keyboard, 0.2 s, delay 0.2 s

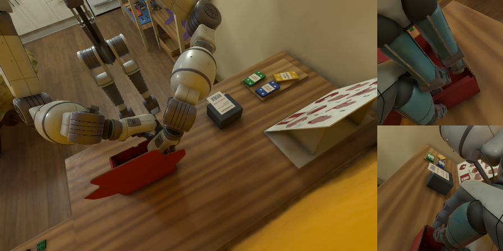R -199 574 310, 12 99 5, 92 -13 37, 0, tips 21 50 152, 31 66 155, 6 63 154. L -154 642 261, 13 99 5, 88 -14 45, 3, tips 20 -47 151, 29 -70 152, 6 -71 152. Base. Camera 688, -10 85 52, 99 11 0

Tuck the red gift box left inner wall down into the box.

R> d2 f8 thumb 3 22 -11 index -1 -15 -7 middle 1 -8 -5 L> x3
